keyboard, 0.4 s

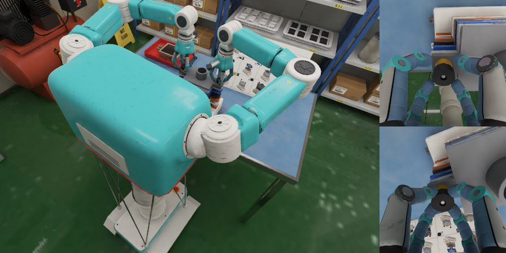R 169 610 733, 0 100 0, 2 0 100, 23, tips 0 -18 123, 18 0 123, 0 18 122, -18 0 123. L 13 609 816, 0 100 0, 96 0 28, 40, tips 0 27 124, 27 0 123, 0 -26 123, -26 0 123. Base. Camera 836, 5 79 61, 100 -6 0

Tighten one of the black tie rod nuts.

R> e51 x15 L> r1 q51
